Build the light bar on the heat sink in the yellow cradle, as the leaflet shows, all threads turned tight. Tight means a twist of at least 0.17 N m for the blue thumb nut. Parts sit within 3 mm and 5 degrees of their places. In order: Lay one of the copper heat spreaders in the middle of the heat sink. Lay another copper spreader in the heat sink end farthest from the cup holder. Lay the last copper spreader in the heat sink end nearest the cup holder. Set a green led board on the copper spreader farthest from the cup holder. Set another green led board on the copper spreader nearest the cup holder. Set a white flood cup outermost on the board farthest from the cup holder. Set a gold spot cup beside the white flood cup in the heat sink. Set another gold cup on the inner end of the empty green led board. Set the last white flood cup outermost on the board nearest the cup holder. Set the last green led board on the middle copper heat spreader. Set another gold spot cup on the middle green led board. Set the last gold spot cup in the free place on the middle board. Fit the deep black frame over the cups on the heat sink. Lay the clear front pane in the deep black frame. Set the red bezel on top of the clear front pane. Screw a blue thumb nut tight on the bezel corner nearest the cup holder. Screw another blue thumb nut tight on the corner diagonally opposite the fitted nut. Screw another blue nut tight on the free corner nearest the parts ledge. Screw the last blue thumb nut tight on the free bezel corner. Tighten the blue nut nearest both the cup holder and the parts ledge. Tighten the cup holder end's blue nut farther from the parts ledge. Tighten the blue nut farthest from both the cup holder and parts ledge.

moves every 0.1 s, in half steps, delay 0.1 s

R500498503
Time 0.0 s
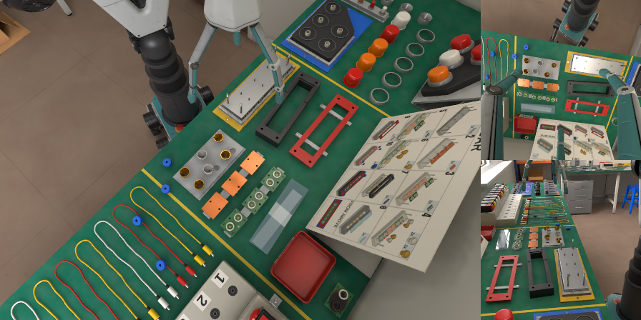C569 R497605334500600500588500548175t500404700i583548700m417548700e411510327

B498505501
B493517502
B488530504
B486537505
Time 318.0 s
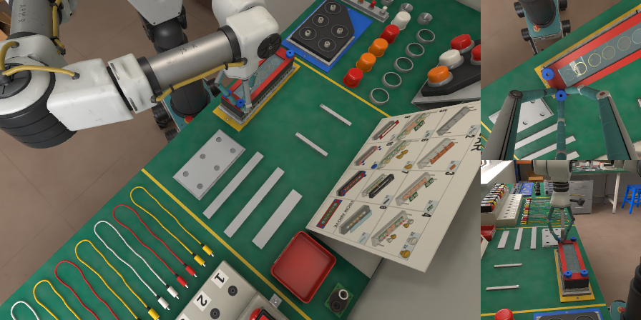C569 R499656353500600499592500461020t500484699i515508699m486509699e427576302

R500496503500654500500
R501496501500654500500e497488500
R501498501499654499500
R500498503499652499500t500507498i488496496m508493496
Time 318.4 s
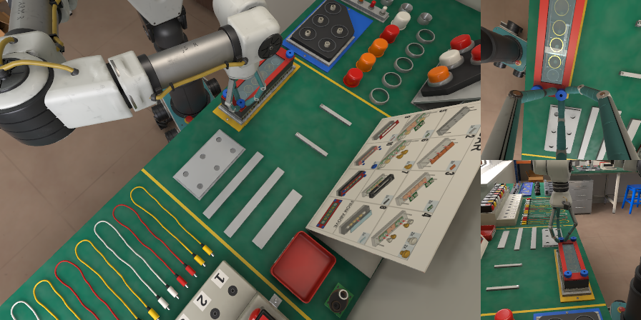C569 R499656353500600499517499401020t500484699i515508699m487509699e427574303

R500498503499652499500
R500496503501654499500e496490501
R500496503501654499500
R500496503501654499500
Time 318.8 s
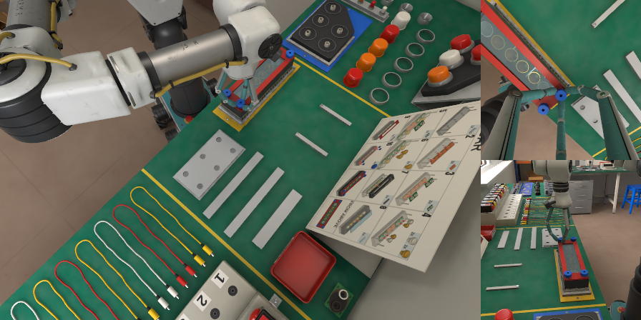C569 R499656353500600500443500418020t500484699i515507699m487510699e427572303

R501498501500654500500m506491497e494484500
R500498503500654500500i488499496m505489497
R500496503500646500500t500506498i491501498m504492498
R500496503500606500500t500502500i497502500m501496500
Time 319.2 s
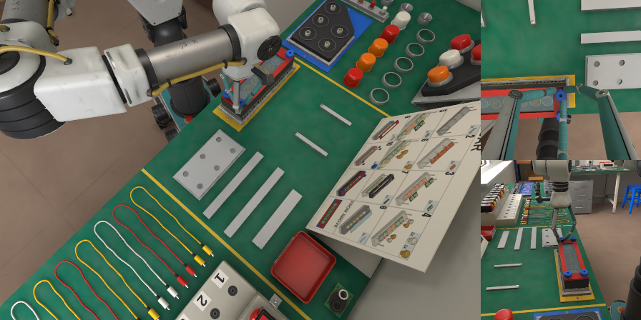C569 R499656353500600500400500492020t500484699i516503699m491514698e427570303

R500498503500560500500t500499500i500502500m498498500
R500498506500524500500i501503500m496498500
Rt500498500i502502500m497499500
Rt500498500i502502500m497501500
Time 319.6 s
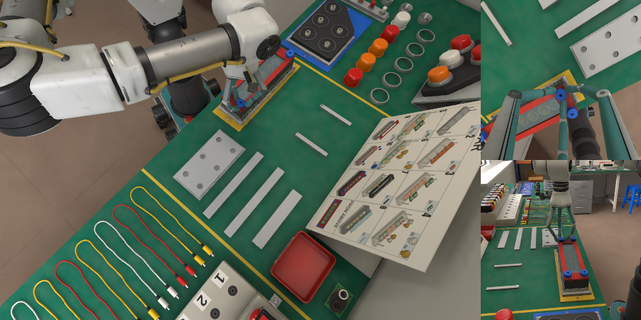C569 R499656353500600500402500519024t500482700i517506699m487513699e427569303

Rt500497500i503502500m497501500
Rt500497500i503502500m496500500
Ri501503500m496499500
R500498503499488501500m497498501
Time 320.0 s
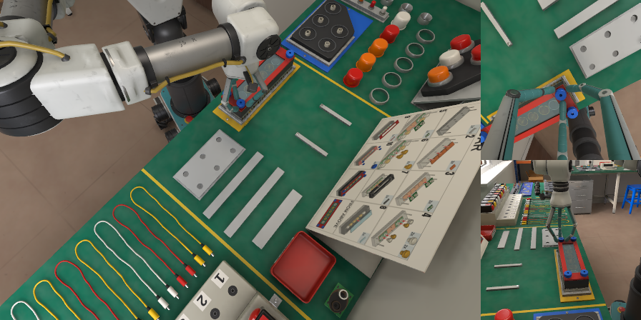C569 R499656353500600500402500519030t500478700i519509699m483513699e427569303

R500498503499468501500t500499500m498498501
R500500503499448501500t500505500i496499501m502496501
R501500501500438500500m504496500
R501500501500446500500t500505500i496498500m505497500
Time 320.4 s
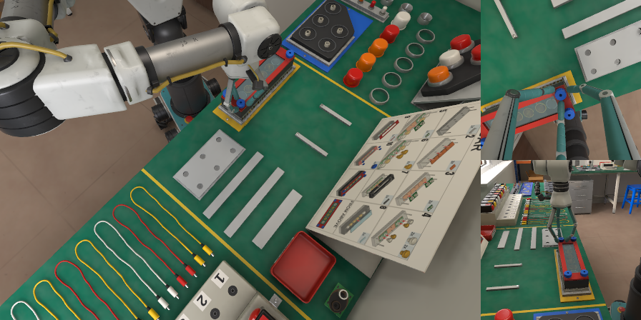C569 R499656353500600500400500495025t500481700i517509700m484509700e427570303

Rt500502499i498499499m502499499
R500498503500486500500t500506498i493496497m507496497
Rt500509497i490494496m511494496
Rt500510497i488493496m512494496
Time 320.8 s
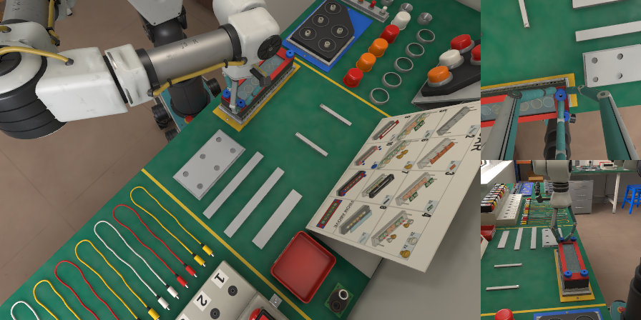C569 R499656353500600500402500480020t500483699i514509699m486508699e427571303

Rt500510497i488493496m513494496
R500498503500502500500
R500498503500514500500i489492496
R500498503500528500500e500490503
R500496503500540500500
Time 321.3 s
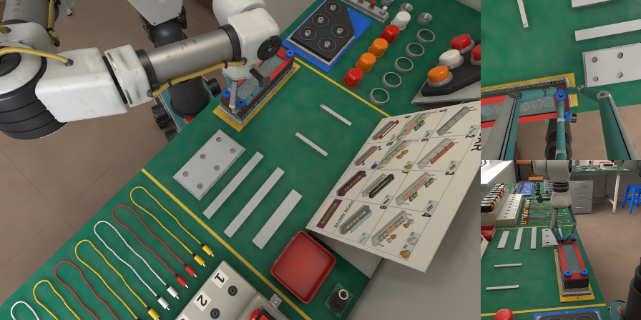C569 R499656353500600500401500490019t500483699i515507699m487508699e427571303

R501496501499544501500
R501498501500544500500m510492496
R500498500500544500500i487495496m509491496
R499498501499544499500t500511496i484495495m510488495
